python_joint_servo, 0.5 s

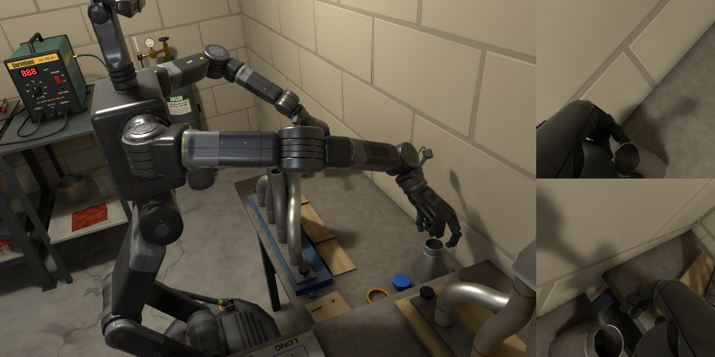R joints 89 29 -125 49 -107 63 -80, 633 -405 143, 0 0 -100, 40 -92 0, 65, tips 15 7 124, 24 87 125, 6 87 125, -10 40 66, -22 39 59. L joints 88 37 -119 82 58 -32 55, 580 196 122, -1 0 -100, -97 26 1, 19, tips 15 -22 124, 16 -69 125, 6 -44 68, -9 -40 60, -21 -39 54. Torso joints 368. Base. Camera 69 -1062 876, 19 82 -53, 94 -31 -13
right.servo_j([1.545, 0.502, -2.174, 0.847, -1.876, 1.107, -1.388])
right.gripper.move(0.065)
right.move_thumb(0.015, 0.007, 0.124)
right.move_index(0.024, 0.087, 0.125)
right.move_middle(0.006, 0.087, 0.125)
right.move_ring(-0.010, 0.040, 0.066)
right.move_little(-0.022, 0.039, 0.059)
left.servo_j([1.539, 0.649, -2.074, 1.438, 1.014, -0.560, 0.961])
left.gripper.move(0.019)
left.move_thumb(0.015, -0.022, 0.124)
left.move_index(0.016, -0.069, 0.125)
left.move_middle(0.006, -0.044, 0.068)
left.move_ring(-0.009, -0.040, 0.060)
left.move_little(-0.021, -0.039, 0.054)
torso.move(0.368)
base.move(0.000, 0.000, 0.000)

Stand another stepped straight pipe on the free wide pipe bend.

right.servo_j([1.544, 0.503, -2.175, 0.849, -1.876, 1.107, -1.386])
right.gripper.move(0.066)
right.move_little(-0.021, 0.039, 0.059)
left.servo_j([1.657, 0.468, -2.006, 1.503, 1.127, -0.808, 1.066])
left.gripper.move(0.004)
left.move_thumb(0.017, -0.043, 0.119)
left.move_index(0.018, -0.049, 0.119)
left.move_middle(0.007, -0.044, 0.063)
left.move_ring(-0.010, -0.041, 0.057)
left.move_little(-0.021, -0.041, 0.051)
